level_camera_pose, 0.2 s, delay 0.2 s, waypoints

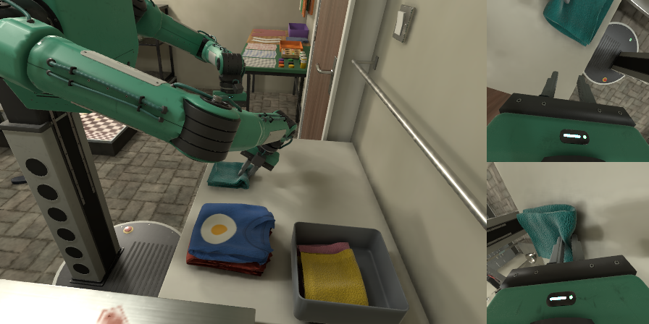R 19 551 764, -46 88 8, 87 47 -14, 15. L -40 459 926, -2 98 -21, -99 -5 -15, 40. Base. Camera 571, 1 55 84, 100 -3 0
R505638441454588508587547486015 L490615481498598479401495485040 B500500500

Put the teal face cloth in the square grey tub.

R504638441451587508585550486005 L490615481498598480401495485040
